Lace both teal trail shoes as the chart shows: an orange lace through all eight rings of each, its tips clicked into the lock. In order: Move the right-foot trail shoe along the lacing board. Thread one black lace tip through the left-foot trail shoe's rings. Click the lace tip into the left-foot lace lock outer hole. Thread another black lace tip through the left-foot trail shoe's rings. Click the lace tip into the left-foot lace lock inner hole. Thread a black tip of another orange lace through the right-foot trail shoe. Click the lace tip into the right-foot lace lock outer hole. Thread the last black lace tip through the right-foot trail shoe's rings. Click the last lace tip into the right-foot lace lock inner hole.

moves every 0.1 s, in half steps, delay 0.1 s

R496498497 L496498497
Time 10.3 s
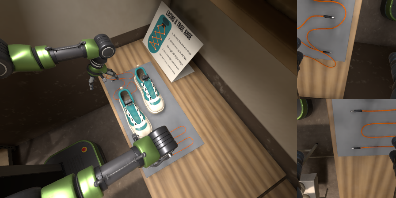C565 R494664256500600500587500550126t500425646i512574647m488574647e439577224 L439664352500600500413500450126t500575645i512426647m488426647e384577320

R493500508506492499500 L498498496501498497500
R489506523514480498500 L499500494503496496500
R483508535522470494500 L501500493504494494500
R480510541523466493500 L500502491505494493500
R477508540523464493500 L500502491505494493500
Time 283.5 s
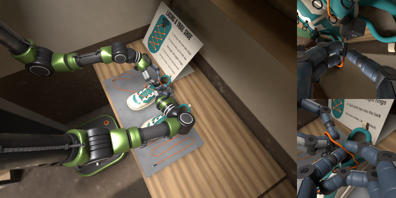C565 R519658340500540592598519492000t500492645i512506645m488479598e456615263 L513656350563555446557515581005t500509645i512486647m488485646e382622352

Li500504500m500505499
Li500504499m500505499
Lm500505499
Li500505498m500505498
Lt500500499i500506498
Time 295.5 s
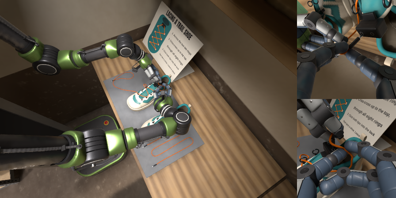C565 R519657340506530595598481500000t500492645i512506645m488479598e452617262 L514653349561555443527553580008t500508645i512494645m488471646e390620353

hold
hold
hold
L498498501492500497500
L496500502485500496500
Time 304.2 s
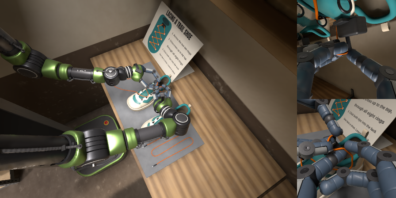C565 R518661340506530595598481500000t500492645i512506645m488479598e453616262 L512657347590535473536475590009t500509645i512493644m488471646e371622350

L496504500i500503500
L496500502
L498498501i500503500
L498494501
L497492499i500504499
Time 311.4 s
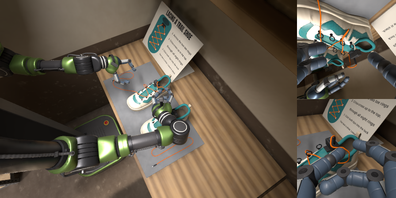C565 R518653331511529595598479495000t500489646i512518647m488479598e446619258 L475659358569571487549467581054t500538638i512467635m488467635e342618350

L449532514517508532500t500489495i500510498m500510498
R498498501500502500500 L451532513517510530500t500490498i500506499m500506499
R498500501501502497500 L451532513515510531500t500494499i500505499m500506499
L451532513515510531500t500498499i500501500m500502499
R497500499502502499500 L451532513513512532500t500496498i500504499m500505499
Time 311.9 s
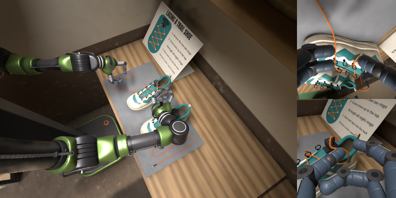C565 R518653331513528595597478493000t500489646i512518647m488479598e445619258 L463667361549587494562471573029t500524629i512477630m488478630e339617349

R498500501500502500500 L451532513513514532500t500498500i500501500m500501500
R498500501500502500500 L451532513510514531500t500495498i500503499m500503499
L452532512510514531500t500500501i500500501m500499501
R498500501502502499500 L453532514508516531500t500501501
L455532513508516531500
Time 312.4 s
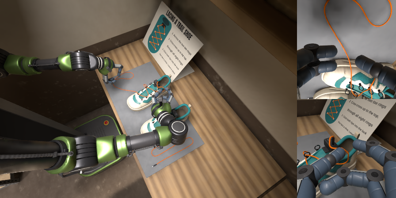C565 R518653331514528595597478492000t500489646i512518647m488479598e444619258 L452674364527596497575481563025t500521629i512479631m488479631e338617348

R498500501502504499500 L459532511506518531500
L462534509505520529500
L470536508505522529500
L480540505504522527500
R498500501499502498500 L490534503501518521500
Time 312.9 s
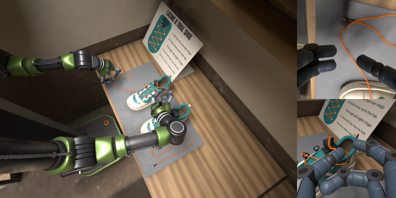C565 R518653331516527595597477490000t500489646i512518647m488479598e443620257 L445681366507600499585494552026t500522629i512479631m488479631e340617346

L496520502500512513500
hold
hold
hold
L497512499
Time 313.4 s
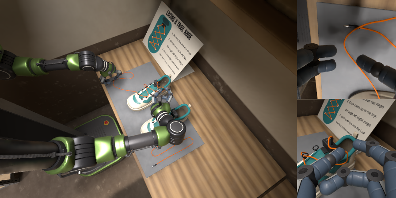C565 R518654332517527595597477489000t500489646i512518647m488479598e443620257 L444685367499600499589501546026t500522629i512479631m488479631e344619346

L496524497500498500500
L496534497
L496534497
L496536497
L496534495
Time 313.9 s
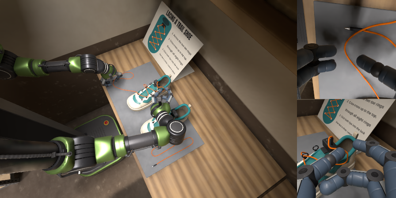C565 R518654332517527595597477489000t500489646i512518647m488479598e443620257 L444691366499600499588501547026t500522629i512479631m488479631e345619347

L496532495
L496526497
L497520499
L499514498
L499508498
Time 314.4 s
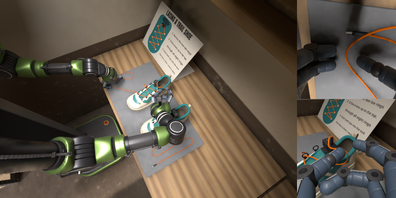C565 R518654332517527595597477489000t500489646i512518647m488479598e443620257 L443697366499600499588501547026t500522629i512479631m488479631e345619347

hold
L498502501
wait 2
L497502499t500501501
L497504499
L497504499501500502500
Lt500502501
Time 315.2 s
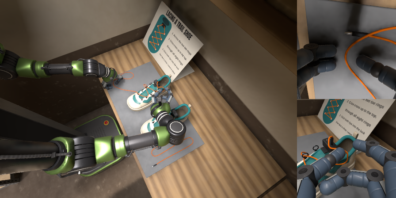C565 R518654332517527595597477489000t500489646i512518647m488479598e443620257 L444697366499600499588501547025t500521629i512479631m488479631e346619347

hold
hold
Lt500496501i500505500m500505500
hold
Li500505500m500506500
Lt500495500i500505499m500506499
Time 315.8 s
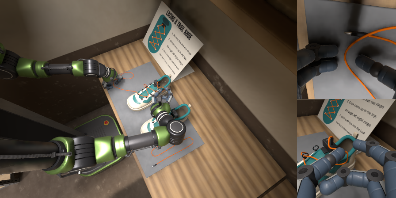C565 R518654332517527595597477489000t500489646i512518647m488479598e443620257 L444697366499600499588501547021t500520629i512482631m488482631e346619347

Lt500495500i500505500m500505500
Lt500495500i500505500m500505500
Lt500495500i500505500m500505500
Li500505500m500505500
Lt500496501i500505500m500505500
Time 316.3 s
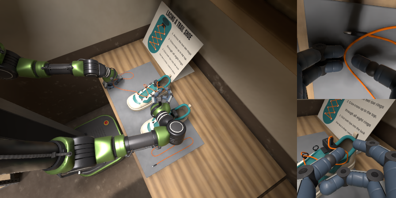C565 R518654332517527595597477489000t500489646i512518647m488479598e443620257 L444697366499600499588501547008t500515629i512489631m488489631e346619347

Lt500496501i500505500m500505500
Lt500496501i500505500m500505500
Lt500495500i500505500m500505500
Lt500495500i500505500m500505500
Lt500495500
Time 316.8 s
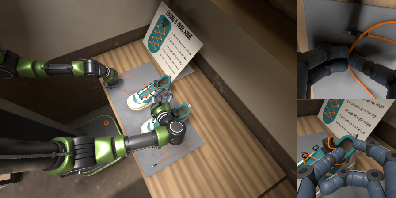C565 R518654332517527595597477489000t500489646i512518647m488479598e443620257 L444697366499600499588501547000t500510629i512496631m488497631e346619347

Lt500495500
Lt500495500
Lt500494500
Lt500499499
L491502500t500496497i500504497m500504497
L485492501t500494495i500506496m500505496
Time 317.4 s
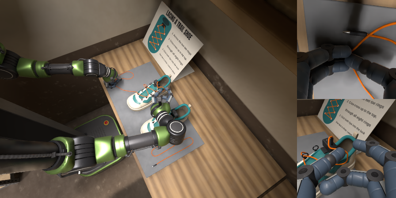C565 R518654332517527595597477489000t500489646i512518647m488479598e443620257 L444697366499600499588501547000t500507630i512497632m488498632e346619347

R497498499 L478482506t500493496i500506496m500506496
L474476510
L467482514
L459488517
L451498519
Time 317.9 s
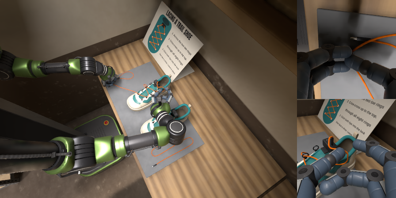C565 R518653332517527595597477489000t500489646i512518647m488479598e443620257 L439694368499600499588502547000t500506630i512498631m488499631e341618345

L450502522
L457512516
L468518513
L479520508
hold
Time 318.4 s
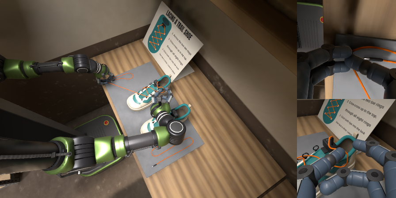C565 R518653332517527595597477489000t500489646i512518647m488479598e443620257 L431696371499600499588502547000t500506630i512498631m488499631e336616340

hold
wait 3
L499500498
L500502500
hold
L500500500
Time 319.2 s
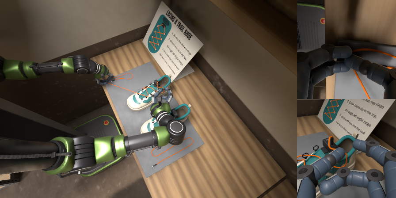C565 R518654332517527595597477489000t500489646i512518647m488479598e443620257 L430697372498600499588502547000t500506630i512498631m488499631e336616340

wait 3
Lt500496497i500504497m500502498
Lt500505499i500493499m500492500
Lt500514500i500484500m500480501
Lt500518501i500479501m500483501
Lt500515501i500483501m500485500
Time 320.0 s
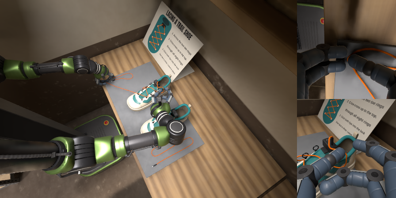C565 R518654332517527595597477489000t500489646i512518647m488479598e443620257 L430697372498600499588502547008t500514629i512489631m488488631e336616340

Lt500509500i500490500m500490499
Lt500506500m500494499
hold
hold
hold
hold
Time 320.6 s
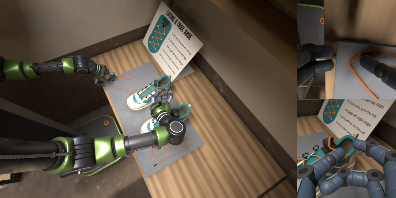C565 R518654332517527595597477489000t500489646i512518647m488479598e443620257 L430697372499600499588502547034t500527629i512476631m488476631e336616340

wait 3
Lt500500501
hold
L497492499t500499500
L497478499
L497466499
L500458500
L497464499
hold
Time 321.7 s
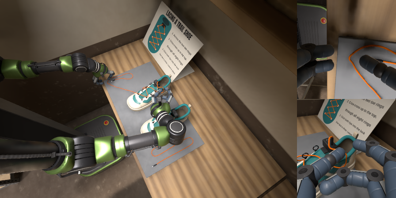C565 R518654332517527595597477489000t500489646i512518647m488479598e443620257 L430693372499600499588502547033t500526629i512476631m488476631e335615340

L497490499
hold
hold
hold
R503494483499508503500 L512496479480476492500t500495500i500506499m500505500
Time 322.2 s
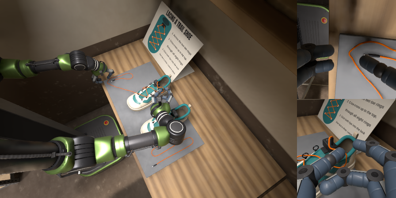C565 R518654332517527595597477489000t500489646i512518647m488479598e443620257 L430690372498600499588502547033t500526629i512476631m488476631e335615340

R508490465495514504500 L525490459461452483500
R511486453492520506500 L538484444445434478500t500495500m500505500
R511486448490522507500 L542478444442430477500t500495500i500505500m500505500
R511484450491524509500 L547472451440430478500t500495500i500504500m500505500
R511486450493524508500 L551466458440428478500t500498499i500501500m500502500
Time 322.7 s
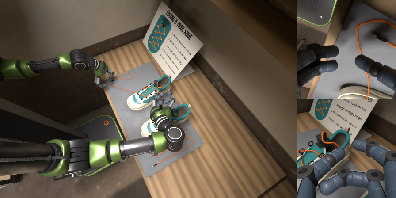C565 R521651323528533590595480478000t500489646i512518647m488479598e437621255 L438686361519593469562513577018t500518629i512483630m488483631e336615339

R511486453493522508500 L552460466441428479500t500494497i500505498m500505498
R511488453493522508500 L556458473441428479500t500498499i500501499m500501499
R511486453494522510500 L556454482442428481500t500496499i500503499m500503499
R512486452494524510500 L554454492440428482500t500502502i500499501m500499501
R511486453494524510500 L552452502440426482500t500502502
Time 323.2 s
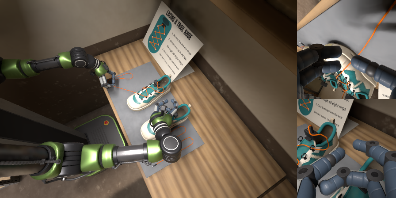C565 R523649314539539583592485465000t500489646i512518647m488479598e433622253 L450678356550572453525540588011t500514628i512486629m488486629e337616339

R512484452494524510500 L550454511441426484500
R511486453496522511500 L547454519441426484500
R511486453496522511500 L544456527440426487500
R511486455496522511500 L539460535440426487500
R511486455494522512500 L533464542441426488500
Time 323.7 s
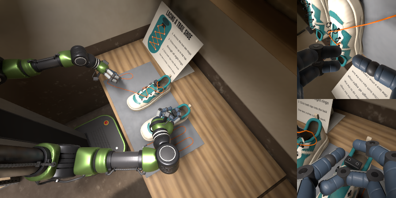C565 R527647303549546574586490450000t500489646i512518647m488479598e429622252 L461668359581545464488575565014t500516630i512485630m488485630e338616338

R511486455497522512500 L527470547441426488500
R511486455497522512500 L522476551441426488500
R511486455497524512500 L515482555440426491500
R513486454496524511500 L508488558440426491500
R512486452497522512500 L500494560441426493500
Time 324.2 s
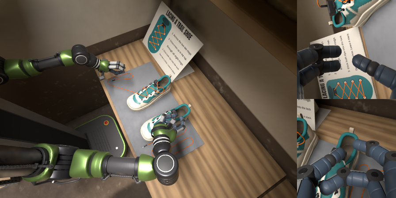C565 R530644293556553564577496436000t500489646i512518647m488479598e427622252 L467662370596529497472595515014t500516630i512485630m488485630e339616338

R512486452499522512500 L493502559441426493500
R511486455499522512500 L487508555440426496500
R511486455499524512500 L482514551440426496500
R511486455499522512500 L476522547441428497500
R512486452500522513500 L472528543439428498500
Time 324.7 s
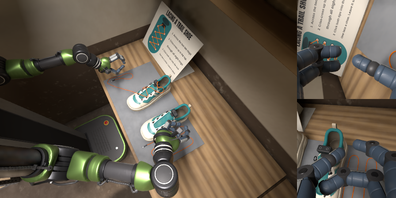C565 R533641283560559554566502425000t500489646i512518647m488479598e426622252 L465663383587533536483590460014t500516630i512485630m488485630e340617338

R513486454502522513500 L466534536440428500500
R513486454502522513500 L463536529438426501500
R513488454502522513500 L459540520438426501500
R512486452502522513500 L455544513439426503500
R512486452502522513500 L454546502439428503500
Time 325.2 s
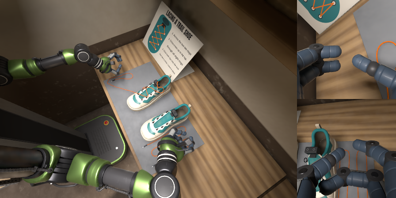C565 R536639273562564545552508415000t500489646i512518647m488479598e428622251 L458671391561555557516562423014t500516630i512485630m488485630e342617338

R513486454502522513500 L454546493438428505500
R513486454502522513500 L454544482438428505500
R511486455502522513500 L457544474436428506500
R510490457504522513500 L457542465437430508500
R510494460505520515500 L461538456435430509500
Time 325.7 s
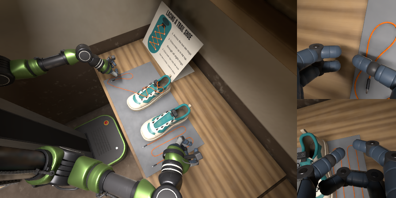C565 R539637263562570536537514408000t500489646i512518647m488479598e431622250 L447682388529582550557527423014t500516630i512485630m488485630e344618338

R509498464505520515500 L464532448436430511500
R509502469506518517500 L468528442436430511500
R506512480505514520500 L474522437435430512500
R502520490505510520500 L479516437439434512500
R498518496504506513500 L486508453455454508500
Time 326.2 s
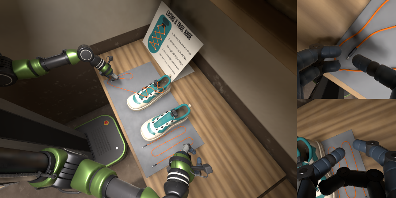C565 R542638256557576531522522405000t500489646i512518647m488479598e434621248 L440689376504599514589502455014t500516630i512485630m488485630e345618338

hold
R497502499501502502500
hold
hold
hold
hold
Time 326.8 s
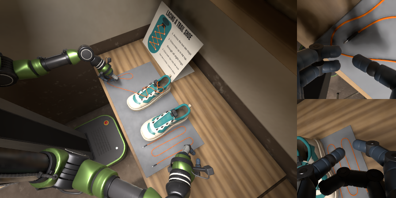C565 R542640256554578531519524405000t500489646i512518647m488479598e435621248 L439690371500600500595500469014t500516630i512485630m488485630e346619338

L500510504
L500522509501500502500
L501530511
L501528511
L501524506
L499518503
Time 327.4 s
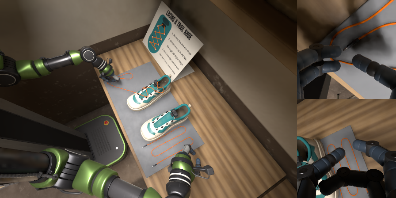C565 R542640256554578531519524405000t500489646i512518647m488479598e435621248 L440695372499600500595501469014t500516630i512485630m488485630e349619339

L498516501
L497514499
hold
hold
hold
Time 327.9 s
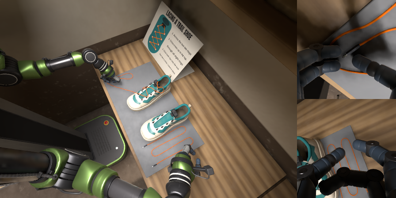C565 R542640256554578531519524405000t500489646i512518647m488479598e435621248 L440697373500600500595500469014t500516629i512485630m488485630e349619339

Lt500496500i500504500m500505500
hold
Li500505500
Lt500496500i500505500m500505500
Lt500496500i500505500m500505500
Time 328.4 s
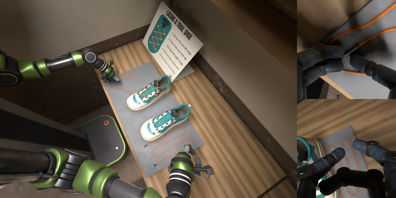C565 R542640256554578531519524405000t500489646i512518647m488479598e435621248 L440697373500600500595500469005t500512629i512490630m488490630e349619339

Lt500496501i500505500m500505500
R496498502 Lt500496501i500505500m500504500
Lt500496501
Lt500499500i500501500m500501500
Lt500498498i500502498m500502499
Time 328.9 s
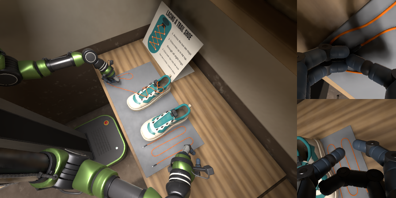C565 R542640256554578531519524405000t500489646i512518647m488479598e435621248 L440697373500600500595500469000t500508629i512495631m488495630e349619339

Lt500496497i500503498m500503498
Li500503498
hold
Lt500499500i500502499m500501500
hold
